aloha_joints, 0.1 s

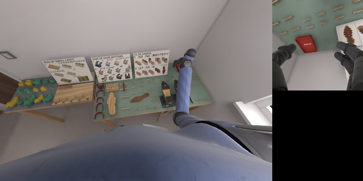R joints 16 11 9 102 17 -96 -101, 820 -489 220, 39 -18 -91, 28 96 -7, 102, tips 0 -67 177, 15 57 178, -15 57 178. Torso joints 945. Base. Camera 122 -7 943, 49 0 -87, -1 -100 0
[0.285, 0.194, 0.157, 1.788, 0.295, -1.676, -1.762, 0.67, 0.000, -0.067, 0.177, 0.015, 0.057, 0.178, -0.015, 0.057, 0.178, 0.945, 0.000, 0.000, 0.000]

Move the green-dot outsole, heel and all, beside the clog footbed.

[0.224, 0.235, 0.088, 1.843, 0.352, -1.558, -1.654, 0.58, 0.000, -0.058, 0.177, 0.015, 0.052, 0.178, -0.015, 0.052, 0.178, 0.945, 0.000, 0.000, 0.000]
